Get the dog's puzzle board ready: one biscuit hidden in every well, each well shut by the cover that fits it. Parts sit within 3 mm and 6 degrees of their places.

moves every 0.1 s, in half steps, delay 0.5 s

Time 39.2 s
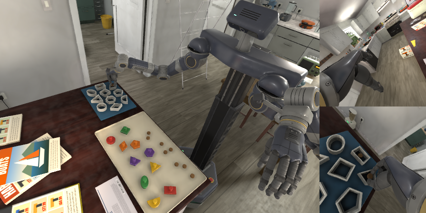C542 R435694513507600494422509562009t516529624i515564625m506544573r490540565l478539558e523666523 L575602305478591464547542577096t515512623i521394624m504394625r487393622l472396602e661614335

R545480439500492500500t500498500i500502500m500500501l500500501e510514494
R559488416501484502500t500501500r500500501e519522489
R569492403501476502500t501503500e524528482
R574496396501470502500m500500501l501500501e525528480
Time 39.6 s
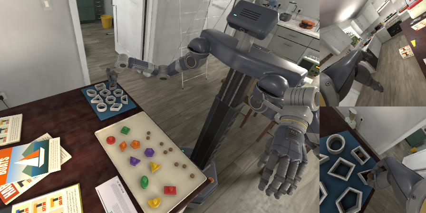C542 R435693513507600494422510562010t516529624i515565625m506544572r490540565l478539558e523666523 L575602305478591464547542577096t515512623i521394624m504394625r487393622l472396602e661614335

R574500396503464503500e525528480
R574500396501462504500e524526479
R574498396500460503500e517520477
R572498397500460503500e511516477
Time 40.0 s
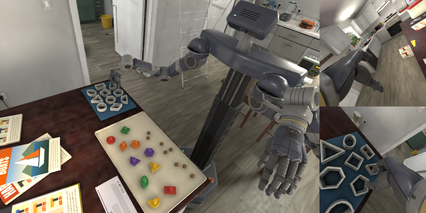C542 R444689501507600495418509557019t514522625i515569625m506544573r490540565l478539559e526669521 L575602305478591464547542577096t515512623i521394624m504394625r487393622l472396602e661614335

R572500397501462504500e506514476
R572500397501462504500e497510476
R574500396500462503500e490508474
R572500397498462504500e484504469
